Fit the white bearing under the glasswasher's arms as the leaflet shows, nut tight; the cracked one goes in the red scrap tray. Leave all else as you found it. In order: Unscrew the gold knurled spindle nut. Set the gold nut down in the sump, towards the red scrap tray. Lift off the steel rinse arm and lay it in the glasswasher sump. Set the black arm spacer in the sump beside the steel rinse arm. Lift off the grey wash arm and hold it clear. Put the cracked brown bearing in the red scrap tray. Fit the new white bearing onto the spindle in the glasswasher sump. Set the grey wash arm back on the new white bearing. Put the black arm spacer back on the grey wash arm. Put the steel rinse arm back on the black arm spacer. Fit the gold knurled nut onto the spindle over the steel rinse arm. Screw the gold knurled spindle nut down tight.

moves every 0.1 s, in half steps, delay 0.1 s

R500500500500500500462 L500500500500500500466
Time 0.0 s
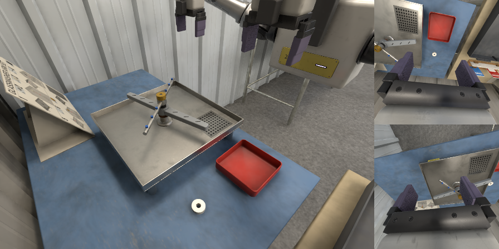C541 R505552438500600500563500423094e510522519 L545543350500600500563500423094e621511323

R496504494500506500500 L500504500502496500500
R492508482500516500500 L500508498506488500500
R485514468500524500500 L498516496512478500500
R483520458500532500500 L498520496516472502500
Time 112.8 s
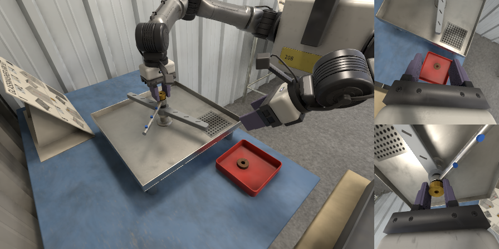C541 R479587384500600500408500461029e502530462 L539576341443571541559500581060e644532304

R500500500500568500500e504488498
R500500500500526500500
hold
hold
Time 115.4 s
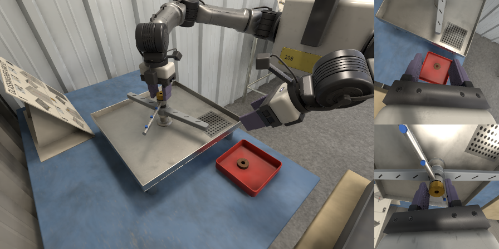C541 R479587384500600500598500479037e499538464 L539576341443571541559500581060e644532304

R500502500500386500500
R500500500500386500500
R500500500500386500500e498508500
R500500500500386500500
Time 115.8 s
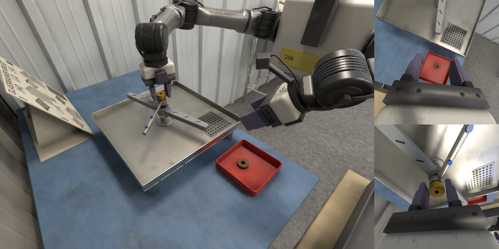C541 R479587384500600500581500559037e499540464 L539576341443571541559500581060e644532304

R500500500500386502500e498506500
R500502500500386500500
R500498500500386500500e500504502
R500500500500386500500
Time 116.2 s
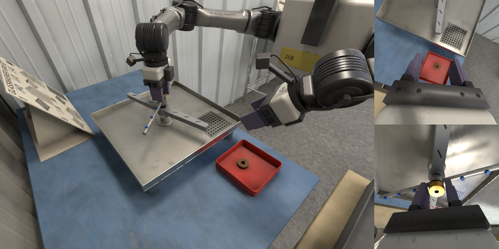C541 R479587384500600500511500599037e499542464 L539576341443571541559500581060e644532304

R500500500498384500500
R500500500500386500500e498508500
R500500502500394500500
R500500500500432500500
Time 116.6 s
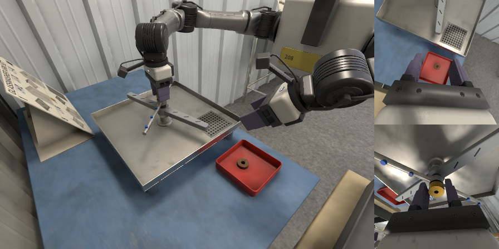C541 R479587384500600500435500576037e498544464 L539576341443571541559500581060e644532304

R498502500500474500500
R500500500
R500500500500500500477
hold
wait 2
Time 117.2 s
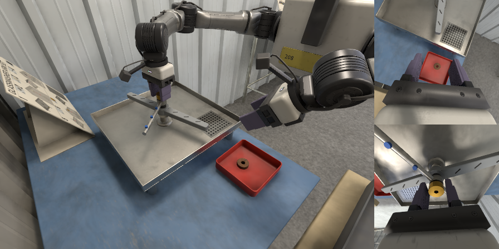C541 R479587384500600500426500568037e498544464 L539576341443571541559500581060e644532304

hold
hold
hold
hold
R500500500500508500500e502492502
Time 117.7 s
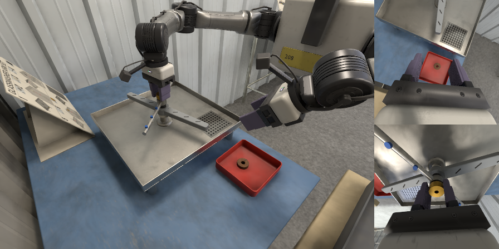C541 R479587384500600500426500568029e498544464 L539576341443571541559500581060e644532304

R500500500500546500500e502490502
R500500500500590500500
R500500500500610500500
R500500500500614500500e502490500
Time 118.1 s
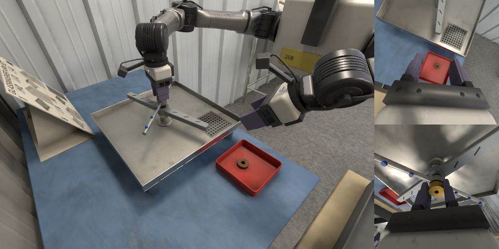C541 R479587384500600500462500592029e498543464 L539576341443571541559500581060e644532304

R500500500500614500500
R500500500500614500500
R500500500500614500500e502490500
R500500500500614500500
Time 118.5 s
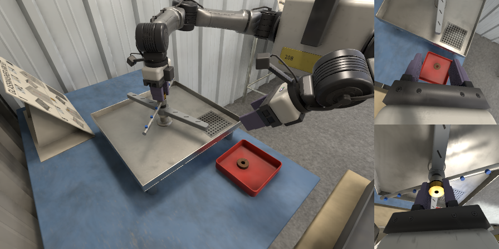C541 R479587384500600500552500585029e499541464 L539576341443571541559500581060e644532304

R500500500500614500500
R500500500500616500500e502490500
R500500500500614500500
R500500500500614500500
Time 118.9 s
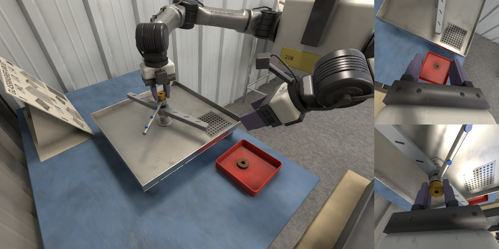C541 R479587384500600500598500519029e499539464 L539576341443571541559500581060e644532304

R500500500500614500500e502490496
R500500500500616500500
R500500500500616500500e504484498
R500500500500614500500
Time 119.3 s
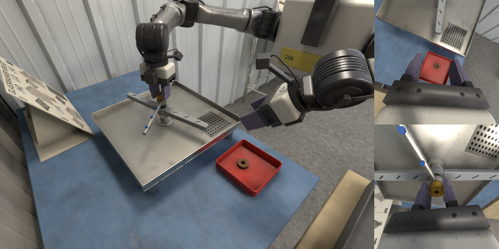C541 R479587384500600500580500439029e500537464 L539576341443571541559500581060e644532304

R500500500500614500500
R500500500500614500500e504488498
R500500500500614500500
R500500500500614500500e504486496
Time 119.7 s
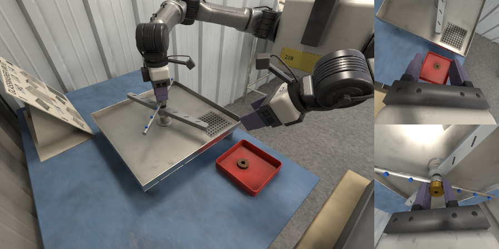C541 R479587384500600500519500402029e500535463 L539576341443571541559500581060e644532304

R500500500500614500500
R500500500500616500500e504486496
R500500500500614500500
R500500500500614500500e506484498
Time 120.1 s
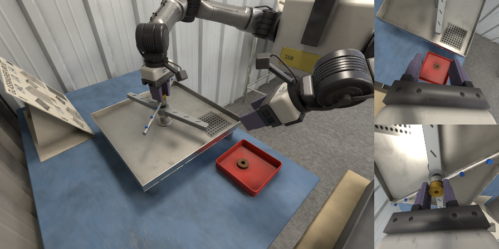C541 R479587384500600500440500420029e501533463 L539576341443571541559500581060e644532304

R500500500500614500500
R500500500500608500500e508480498
R500500500500568500500
R500500500500526500500
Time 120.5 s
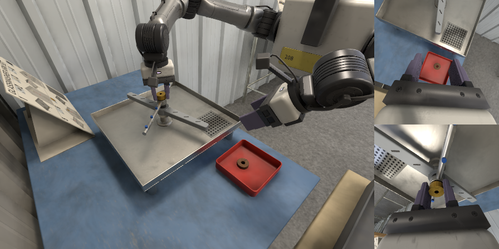C541 R479587384500600500401500489029e502528462 L539576341443571541559500581060e644532304

hold
hold
R500500500500500500510
R500500500500500500508
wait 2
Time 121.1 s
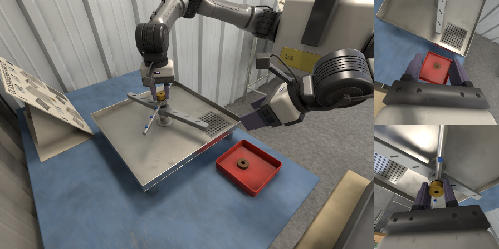C541 R479587384500600500400500491029e502528462 L539576341443571541559500581060e644532304

R500500500500492500500
R500500500500454500500
R500500500500412500500
R500500500498390500500e494514506
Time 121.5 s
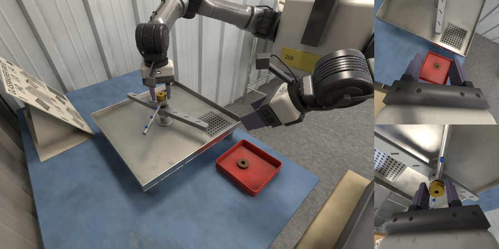C541 R479587384500600500405500469037e502530462 L539576341443571541559500581060e644532304

R500500500500386500500
R500500500500386500500
R500500500500384500500e496512504
R500500502500386500500
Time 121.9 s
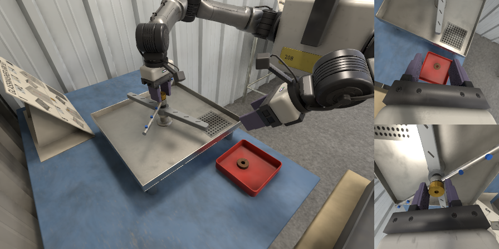C541 R479587384500600500459500409037e501533463 L539576341443571541559500581060e644532304

R498500500500386500500
R500500500500386500500e496514502
R500500500500384500500
R500500500500384500500e498508500
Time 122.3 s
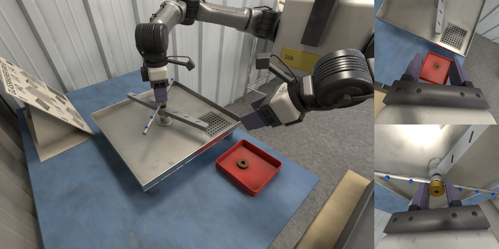C541 R479587384500600500541500409037e500536464 L539576341443571541559500581060e644532304

R500502500500386500500
R500498500500386500500
R500500500500386500500e498508500
R500500500500386500500
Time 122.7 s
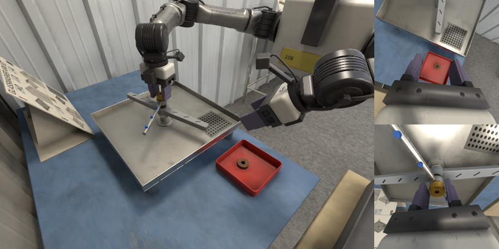C541 R479587384500600500595500469037e499538464 L539576341443571541559500581060e644532304

R500500500500386502500
R500502500500386500500e498510498
R500500500500386500500
R500500500500386500500e498508498
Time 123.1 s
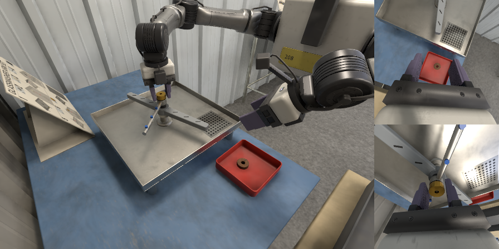C541 R479587384500600500591500541037e499540464 L539576341443571541559500581060e644532304

R500500500500386500500
R500500500500386500500e500504502
R500500500500386500500
R500500500500386500500
